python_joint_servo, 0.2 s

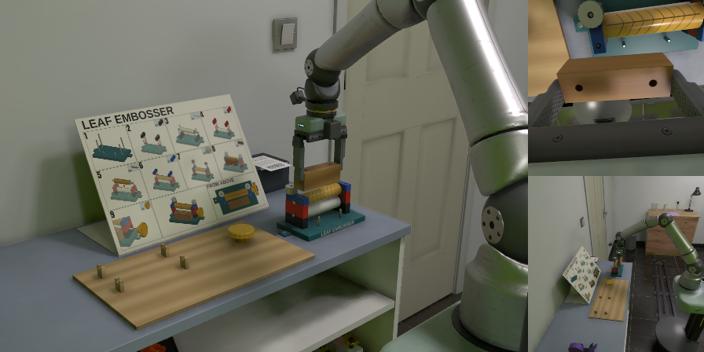R joints 27 36 14 87 -9 58 -9, 589 -174 154, 0 1 -100, -4 -100 -1, 107. Torso joints 503. Base. Camera -312 778 576, 71 -63 -32, -66 -75 0
arm.servo_j([0.476, 0.637, 0.244, 1.516, -0.164, 1.012, -0.155])
arm.gripper.move(0.107)
torso.move(0.503)
base.move(0.000, 0.000, 0.000)

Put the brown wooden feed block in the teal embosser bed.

arm.servo_j([0.521, 0.685, 0.234, 1.458, -0.175, 1.018, -0.236])
arm.gripper.move(0.097)
